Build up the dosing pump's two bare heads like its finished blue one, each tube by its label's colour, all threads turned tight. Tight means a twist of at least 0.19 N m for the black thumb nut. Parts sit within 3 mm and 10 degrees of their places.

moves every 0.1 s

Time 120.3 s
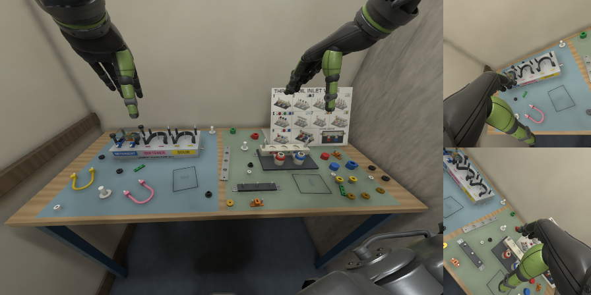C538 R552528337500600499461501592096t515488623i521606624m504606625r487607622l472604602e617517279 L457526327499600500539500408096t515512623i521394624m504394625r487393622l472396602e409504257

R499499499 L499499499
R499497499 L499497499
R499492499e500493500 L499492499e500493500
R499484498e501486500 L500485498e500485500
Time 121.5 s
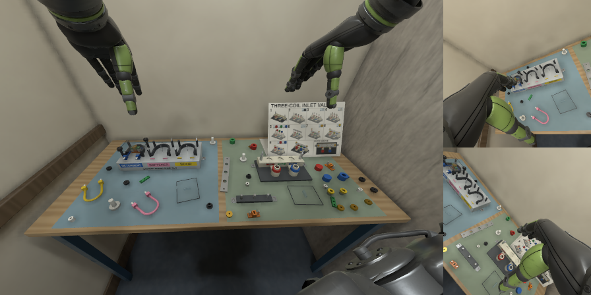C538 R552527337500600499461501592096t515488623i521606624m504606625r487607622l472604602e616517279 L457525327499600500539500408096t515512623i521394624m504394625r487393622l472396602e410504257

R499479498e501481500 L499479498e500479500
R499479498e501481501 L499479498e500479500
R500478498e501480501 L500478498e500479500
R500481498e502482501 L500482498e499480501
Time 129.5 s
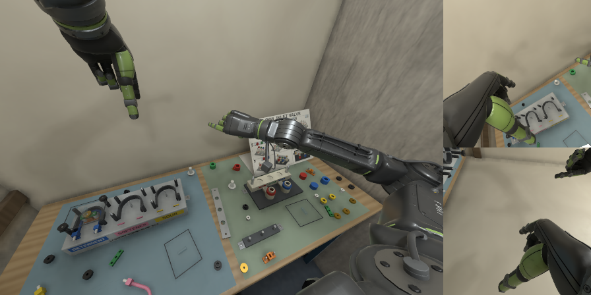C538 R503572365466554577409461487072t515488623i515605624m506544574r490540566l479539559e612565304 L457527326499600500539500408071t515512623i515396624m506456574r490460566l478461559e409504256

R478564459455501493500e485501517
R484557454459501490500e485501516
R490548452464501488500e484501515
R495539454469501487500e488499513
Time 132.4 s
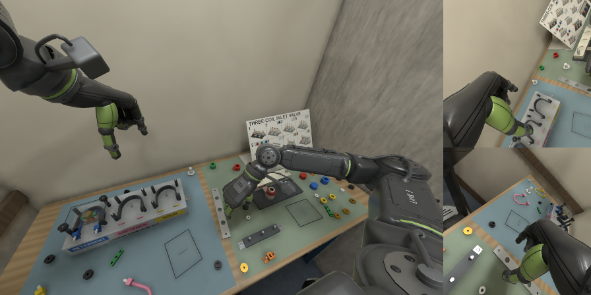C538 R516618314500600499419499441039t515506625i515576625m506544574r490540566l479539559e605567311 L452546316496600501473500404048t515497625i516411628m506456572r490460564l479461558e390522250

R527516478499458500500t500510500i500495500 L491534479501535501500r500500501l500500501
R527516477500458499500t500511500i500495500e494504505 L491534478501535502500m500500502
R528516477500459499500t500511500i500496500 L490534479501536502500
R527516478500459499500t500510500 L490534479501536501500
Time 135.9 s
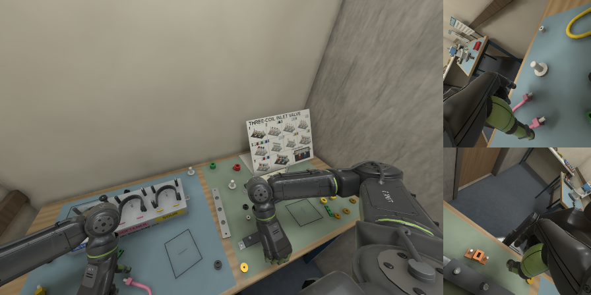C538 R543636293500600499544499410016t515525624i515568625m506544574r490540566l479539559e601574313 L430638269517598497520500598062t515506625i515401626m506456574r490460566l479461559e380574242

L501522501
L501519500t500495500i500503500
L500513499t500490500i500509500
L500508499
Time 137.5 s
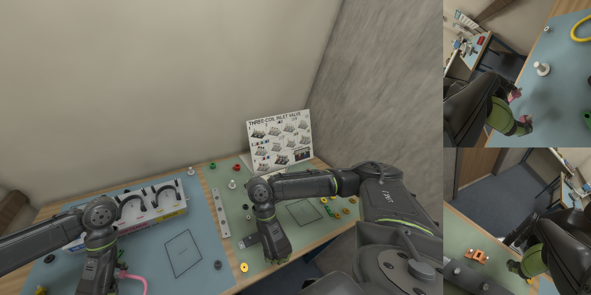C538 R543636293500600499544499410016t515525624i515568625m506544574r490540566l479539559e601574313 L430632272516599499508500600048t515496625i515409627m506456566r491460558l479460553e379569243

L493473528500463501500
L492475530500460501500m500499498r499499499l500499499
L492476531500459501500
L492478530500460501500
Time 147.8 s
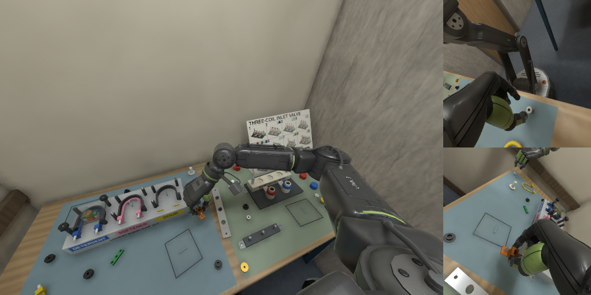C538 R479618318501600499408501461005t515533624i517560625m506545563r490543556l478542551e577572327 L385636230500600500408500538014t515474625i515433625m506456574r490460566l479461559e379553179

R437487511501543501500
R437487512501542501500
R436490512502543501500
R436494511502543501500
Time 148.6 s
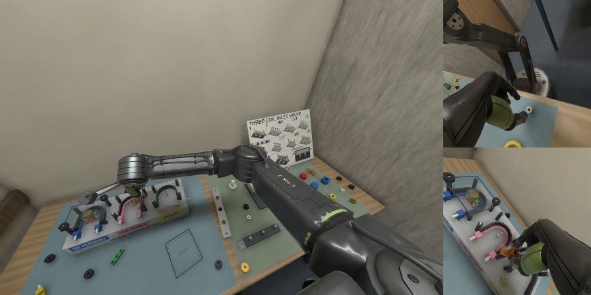C538 R425614327501600498434502575005t515533624i517560625m506545562r490543556l478542551e522570326 L385636230500600500408500538014t515474625i515433625m506456574r490460566l479461559e380553179

R453503509502532500500e433487464
R468512507502524500500e450499466
R482520504502515501500e468507474
R493515502502507501500
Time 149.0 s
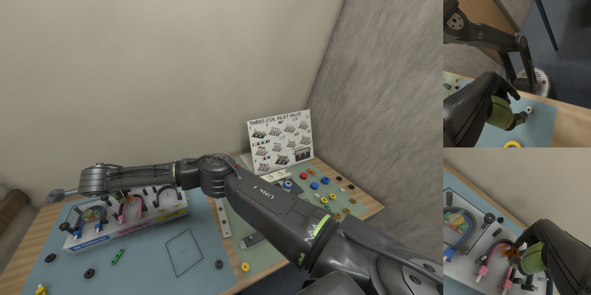C538 R412620329500600499459501591005t516533624i517560625m506545562r490543556l478542551e501568313 L386636230500600500408500538014t515474625i515433625m506456574r490460566l479461559e380553179

R499504501
hold
hold
R501499499500500500500
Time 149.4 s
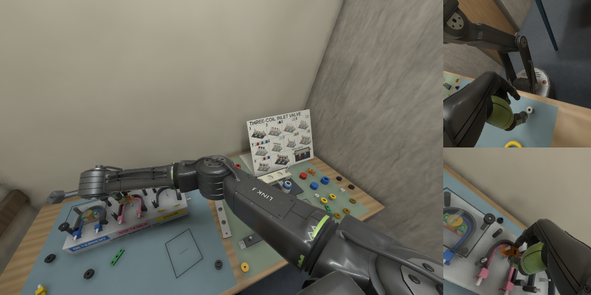C538 R412621329500600500460500592005t516533624i517560625m506545562r490543556l478542551e500568312 L386636230500600500408500538014t515474625i515433625m506456574r490460566l479461559e380553179

hold
R502499499500502500500
R504499499500506500500
R504499500500506500500
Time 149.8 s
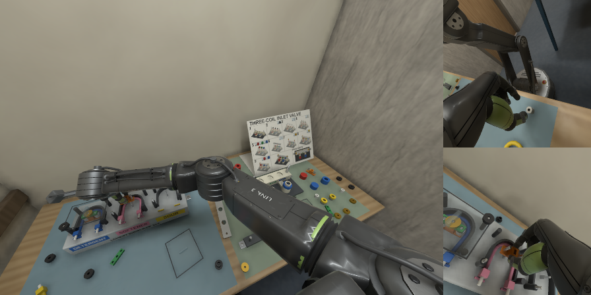C538 R412621329500600499465501594005t516533624i517560625m506545562r490543556l478542551e499568311 L386636230500600500408500538014t515474625i515433625m506456574r490460566l479461559e380553179

R503500501
R503502501
R503503501
R502502501
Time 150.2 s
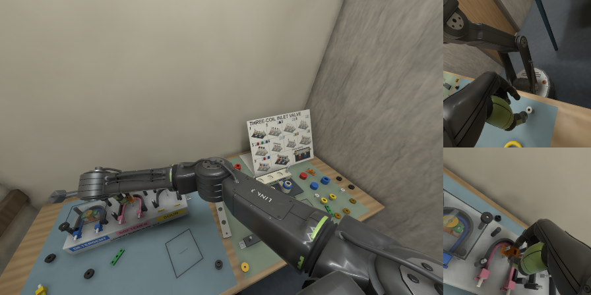C538 R412622330500600499466501594005t516533624i517560625m506545562r490543556l478542551e499569311 L386636230500600500408500538014t515474625i515433625m506456574r490460566l479461559e380553179

R502502500
hold
R501500499
hold
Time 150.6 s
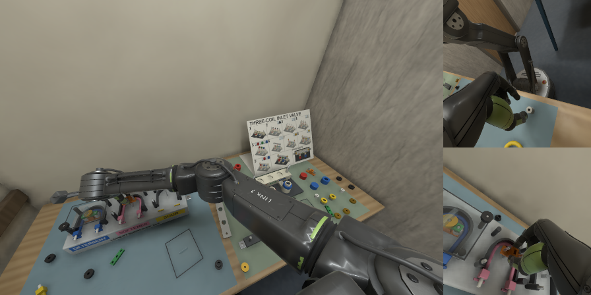C538 R412623330500600500466501594005t516533624i517560625m506545562r490543556l478542551e499570311 L386636230500600500408500538014t515474625i515433625m506456574r490460566l479461559e380553179

hold
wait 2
R502498499
hold
Rt503517494i501484494
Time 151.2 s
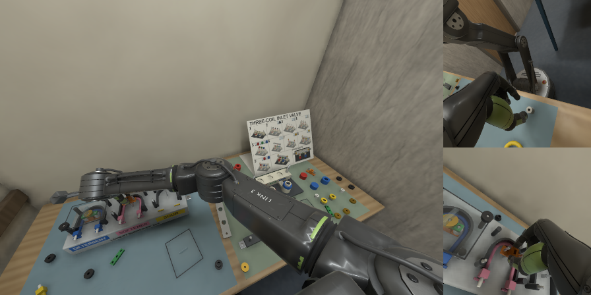C538 R413623330500600500466501594005t516533624i517560625m506545562r490543556l478542551e499570311 L386636230500600500408500538014t515474625i515433625m506456574r490460566l479461559e380553179

R502498499
hold
hold
R502506500t502516495i503485495 L501511501
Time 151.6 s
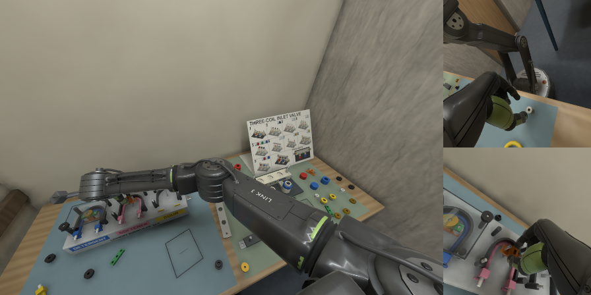C538 R413623330500600499466501594005t517533624i516560625m506545562r490543556l478542551e499570311 L386636230500600500408500538014t515474625i515433625m506456574r490460566l479461559e380553179

R502513500t501515495i502486495 L500522502
R501515500t501514496i502487496 L500524501500501500500
R501512500t501513496i502488496 L501519500t500493500i500504500
R502510499t500512496i502488496 L502513499
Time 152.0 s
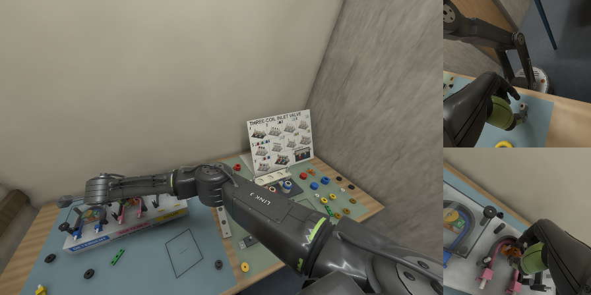C538 R413629330500600499466501594005t517533624i516561625m506545562r490543556l478542551e499573310 L385645231500600500408500539012t515473625i515434625m506456574r490460566l479461559e378556183

R502509498t501509497i501491497 L502508499t500494500i500505500
Rt500503499i500497499 L501503499t500494500i500505500
R501499499t500499500i500501500 Lt500495500i500505500
Rt500496500i500502500 Lt500499500i500501500
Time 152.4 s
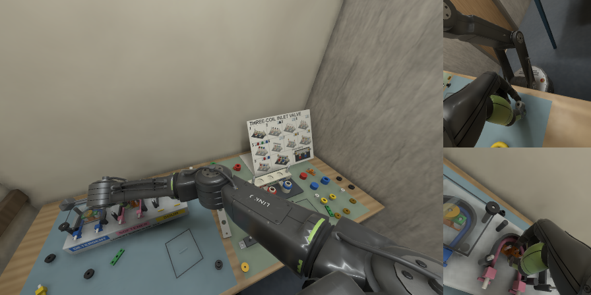C538 R413631330500600499466501594006t517532624i515562626m506545562r490543556l478542551e499574309 L385648231500600500408500539003t515466625i515439626m506456574r490460566l479461559e378557184

R502495499t501495500i500504500 L501497500t501495498i501505498m500500499r500500499
R502482499t500495500i500505500m500499505r500498504l501498503 L501489500t501491497i502509497m500500497r500500497l500500498
R504469500t499497500m500499504r500499503l500499503 L502479500500499500500t501488496i502511496
R518464502500496500500i500501500m500499509r500498506l500499504e517481520 L503469504500497500500m500500497r500500497l501500497
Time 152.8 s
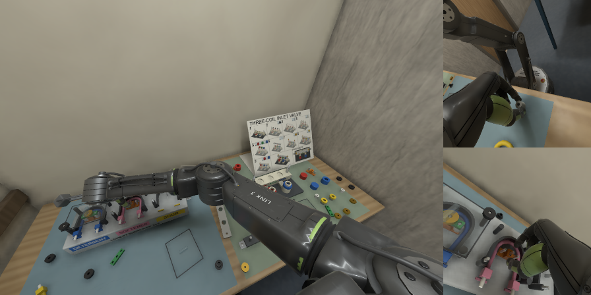C538 R413624330500600500466500594014t517527624i515568626m506544566r490542559l478541553e500571311 L386644231500600500408500538002t515465624i516440625m506456572r490460564l479461558e378555182

R534467503500492500500t499499500r500500504l500499502 L505464512500493500500t501488496m500500497r500500497
R552479506500489500500r500500504l501498504 L510468531500482500500i501511497m500500497r500500497l501500498
R563492507500486500500t499500500m500500502r500500502l501499504 L515475550500472500500m500500497r500500497l500500498
R568499507499485500500m500500502r500500502l501499503e572502529 L517480560500466500500
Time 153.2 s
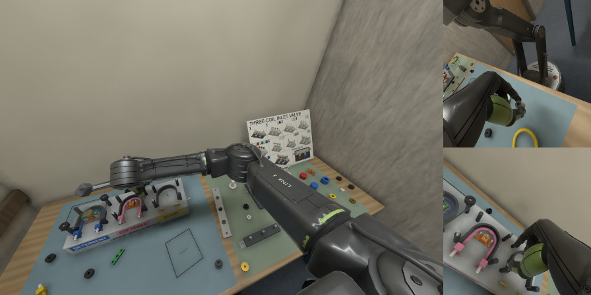C538 R432615333500600501451499587014t516526624i515567626m506543572r490541564l479539558e521568326 L389630244500600500401500514001t515464624i515439625m506456568r490460561l479461555e378555183

R569500506499484500500r500500502l500500502e573499521 L517482562500464500500t502489497m500500497r500499497l500500498
R569500505499484499500l500500501e575498513 L516483562501464500500
R568501505499484499500r500499501e576497505 L517483562501464501500m500500497r500499498l500499498
R569501505499484500500 L517483562501463501500e494503525
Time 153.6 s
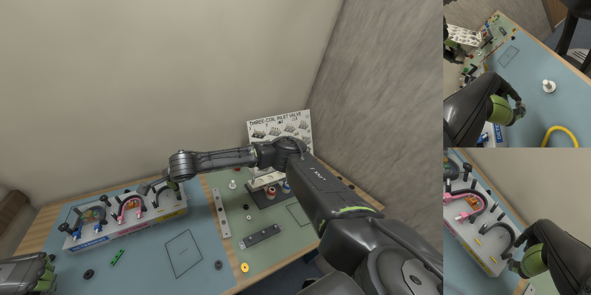C538 R461616335500600500433500574014t515526624i515567626m507543574r490541566l479539560e554567332 L395623271500600499407499462002t515465624i516440625m506456565r490459558l479460553e375558192

R568502506499485500500 L517483562501463500500m500499498r499499499e494502529
R568504506500485500500 L517484563501463500500e495502535
R567507506499484499500 L518486563501463501500m500499499r500499499l500499499e496502540
R565505506499485500500 L517488563501463501500
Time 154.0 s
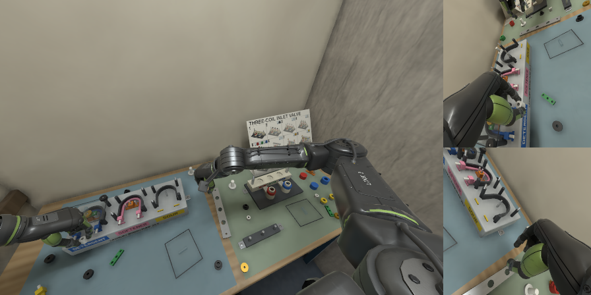C538 R489618338500600500417500556014t515526624i515567626m507543574r490540566l479539560e587564325 L401617298500600499441499419002t515465624i516440625m506455563r490458557l478459552e372559206

R564506506499485500500 L517493562501464501500
R565507506500485500500 L516500560501465501500r499499499l500499500
R566507506500485500500 L515506557502467501500
R567507506500484499500 L510516541502476501500
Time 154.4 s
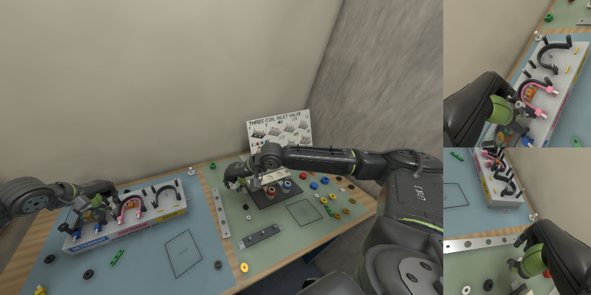C538 R517621342499600499407500537014t515526624i515567626m507543574r490540566l479539560e610561308 L408616324500600499488499401002t515465624i516440625m506455563r490457556l478458551e374561229

R565506506500484499500 L505526521501487501500
R565505505500484500500 L501522506e504506511
R564506504500484500500 Le501501503
R565506505500484500500
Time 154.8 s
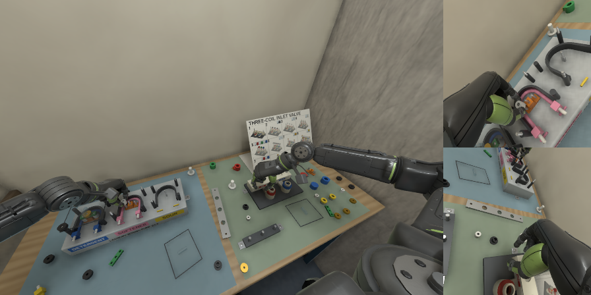C538 R545623345499600499401500516014t515526624i515567626m507543574r490540566l479539560e621557293 L409623329500600500500500400002t515465624i516440625m506455563r489457556l478458551e376563236

R565506506500484500500 L499499499
R565507507500484500500
R564508506500484500500
R564510506500483500500
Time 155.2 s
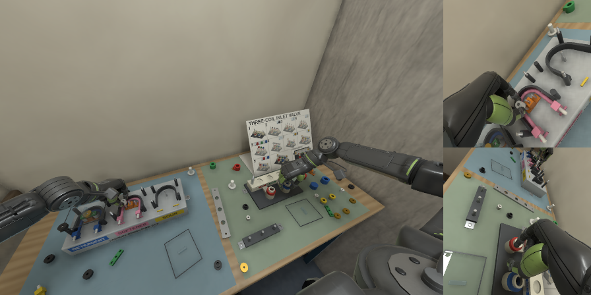C538 R573627349498600499400498493014t515526624i515567626m507543574r490540566l479539560e623556289 L409623330499600500500500400002t515465624i516440625m506455563r489457556l478458551e376564236

R564511506500484499500
R563511505500484499500
R561512505500485499500 L499499499500499500500
R552514505500487499500
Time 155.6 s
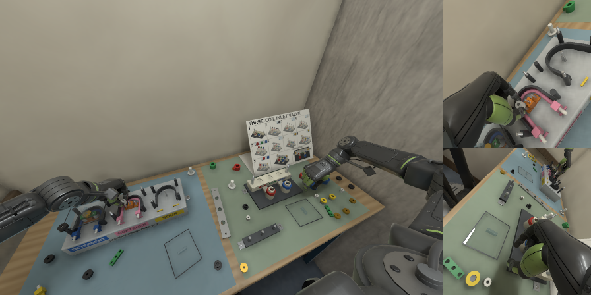C538 R601632352498600499404498470014t515526624i515567626m507543574r490540566l479539560e620559294 L409623330499600500500500400002t515465624i516440625m506455563r489457556l478458551e376564236

R541516504500489499500e480512527
R523511501e486508519
R507502501 L499500498
R500500498500499498500
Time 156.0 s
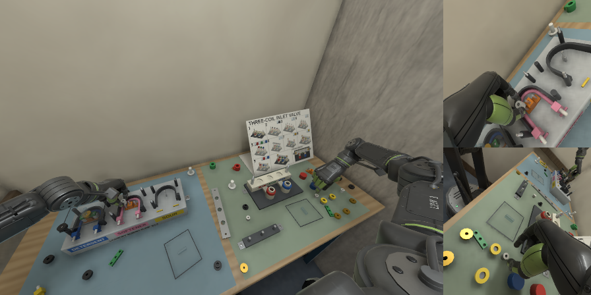C538 R612637354498600499408498462014t515526624i515567626m507543574r490540566l479539560e614563301 L409623329499600500501500400002t515465624i516440625m506455563r489457556l478458551e375564235

hold
hold
hold
hold
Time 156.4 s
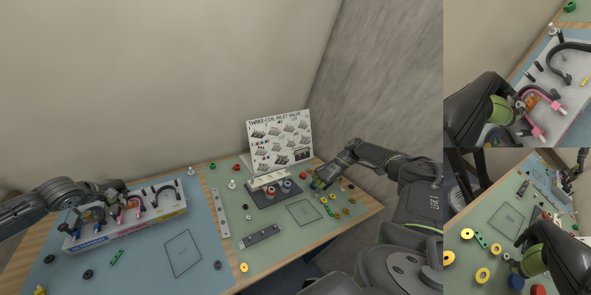C538 R612637354499600499408499461014t515526624i515567626m507543574r490540566l479539560e615563301 L409623330499600500501500400002t515465624i516440625m506455563r489457556l478458551e376564236

hold
R498498499
R497498499
hold
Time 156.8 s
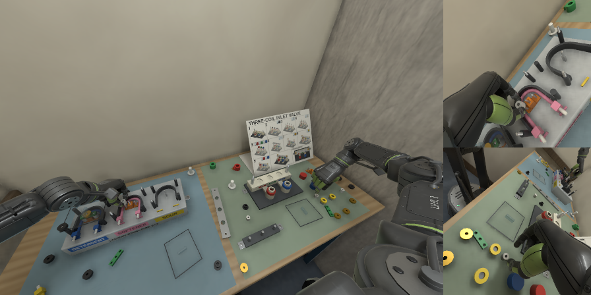C538 R612637354499600499408499461014t515526624i515567626m507543574r490540566l479539560e615563301 L409623329499600500501500400002t515465624i516440625m506455563r489457556l478458551e376564236

L499499499
R500499499
hold
L498500498
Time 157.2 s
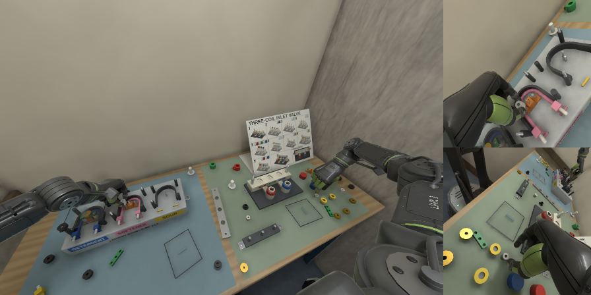C538 R612637354499600499408499461014t515526624i515567626m507543574r490540566l479539560e614563301 L408623330499600500501500400002t515465624i516440625m506455563r489457556l478458551e376564236

hold
L498501498
L498503499
L499505499
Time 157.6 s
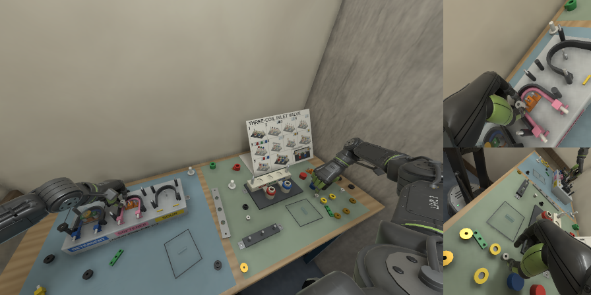C538 R612637354499600499408499461014t515526624i515567626m507543574r490540566l479539560e614563302 L408625329499600500501500400002t515465624i516440625m506455563r489457556l478458551e375564235

L500504499
L500502499
hold
hold
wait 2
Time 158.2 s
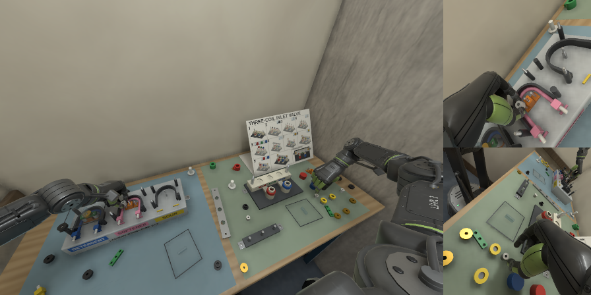C538 R612637354499600499408499461014t515526624i515567626m507543574r490540566l479539560e614563301 L408626330499600500501500400002t515465624i516440625m506455563r489457556l478458551e376565236

R499508499 L499505499
R499518499501500500500 L499511499
R499521499 L500512499
R499518499t500504500i500495500 L500508499t502492497i501509497
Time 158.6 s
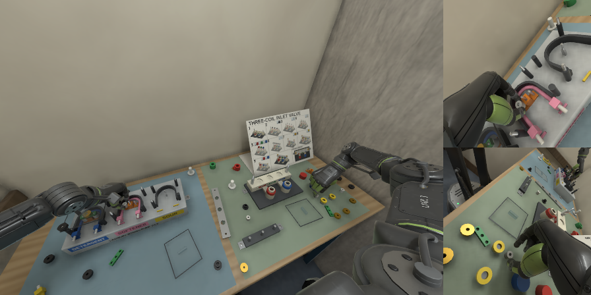C538 R612644354499600500408499461014t515526624i515567626m507543574r490540566l479539560e613566303 L408629330499600500501500400002t515465624i515440625m506455563r489457556l478458551e376566236

R499513499 L500504498t500497499i500503499
R500507499t500504500i500494500 Lt500501500i500499500
R499502499t500503500i500494500 L500499498t500503500i500497500
Rt500503500i501494500 L500496499t500505500i500495500
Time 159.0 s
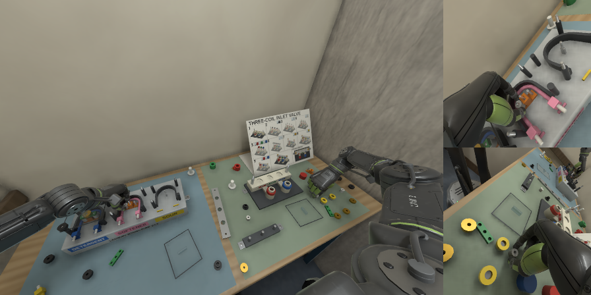C538 R611648354499600500408499461006t515531624i515561626m507543574r490540566l479539560e611568305 L408630330499600500501500400005t516466624i515437626m506455563r489457556l478458551e376567236

Rt500503500i501494500 L499484499t500508500i500495500m500502503r500500503l501502503
R500497499i501496499 L498470497501499500500i500496499m500501504r500501504l500501503
R500489498t501507498i501493497m500500498r500500499l500500498 L494463490500491501500t500503500i499500500m500501507r500502507l500501504
R499480498t501511496i501489495m500500497r500500497l501500497 L488465482500481501500t500505500i500496500m500500504r500501504e495483489
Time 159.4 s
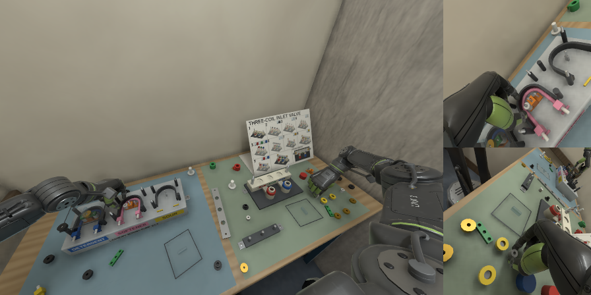C538 R611646354499600500408499461004t515531625i516558626m506543573r490540566l478539559e612567304 L407620328499600500506500400014t515473624i515432625m506456568r490459560l478459554e375563233

R496470498t501512496m500500497 L481477472500470502500t500517500i500484500r500499503
R488465497500502500500i502489497m500500497r500500497l501501497 L475491464499462502500t500528500i500473500m500500502r500500502l501502503
R470470495500505500500m500500497r500500497 L474499462498459502500t500527500i500474500m500500505l501502503
R452478494500508500500m500500497l500500498 L473501463498459502500r500500502l501501503
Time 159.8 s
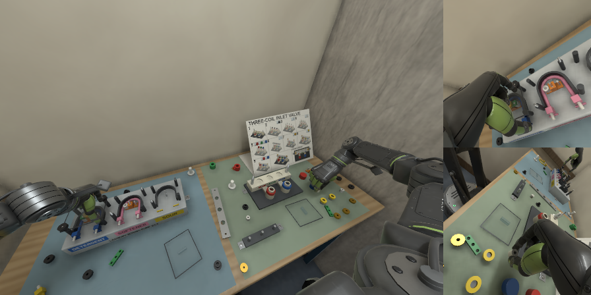C538 R605634353500600500407500464003t515532624i516557626m507543569r490540562l479540555e618560297 L398614315497600498555500416052t515499625i515406626m506457572r490459564l478461558e373561227

R441484494500510501500t502511497i502489496m500500497r500500497l500500498 L473501463498458502500r500500502
R437487493500511501500 L473501462497457502500e500499500
R434487492500511501500m500500497r500501497l500501498 L472502461496457502500r500501501e500499500
R434487492500511501500 L472503461496457501500e500500499
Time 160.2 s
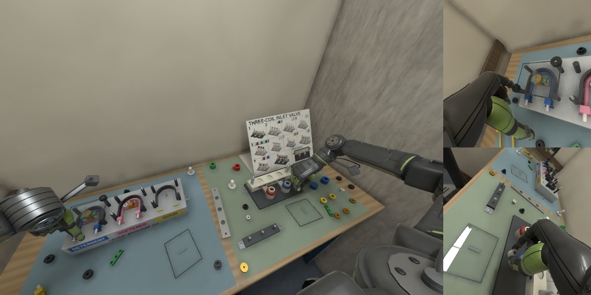C538 R579628350499600500402499479003t515532624i517557626m507543566r490540559l479540553e622557291 L386615299497600493593500464062t515506624i515401626m506456574r490459566l479461559e373560225

R435489492500512500500 L473510462496458500500
R435491492500512500500m500501498r500501499l500501499 L474518463496459500500
R434491492500511501500 L473523463496460500500
R434491492500511501500 L473524463496460499500
